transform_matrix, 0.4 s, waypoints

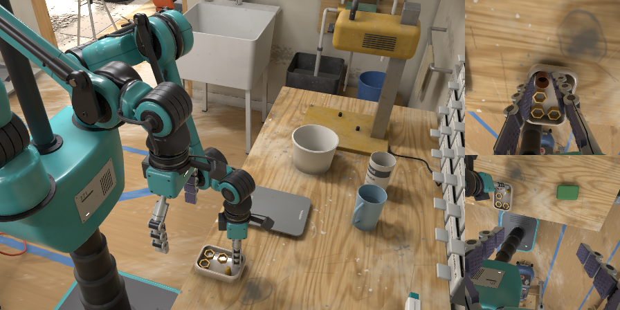R 473 -218 382, 0 0 -100, 0 -100 0, 116. L 520 -2 48, 0 0 -100, 34 -94 0, 33. Camera 739 -682 974, -25 74 -63, 95 33 0
right matrix: 1.000 0.000 -0.002 0.473 0.000 -1.000 0.000 -0.218 -0.002 0.000 -1.000 0.382; gripper: 0.116
left matrix: 0.940 0.340 0.001 0.520 0.340 -0.940 0.002 -0.002 0.001 -0.001 -1.000 0.048; gripper: 0.033

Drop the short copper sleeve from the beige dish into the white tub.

right matrix: 1.000 0.000 -0.001 0.473 0.000 -1.000 -0.001 -0.218 -0.001 0.001 -1.000 0.382
left matrix: 0.940 0.340 0.000 0.520 0.340 -0.940 0.002 -0.002 0.001 -0.002 -1.000 0.047; gripper: 0.020
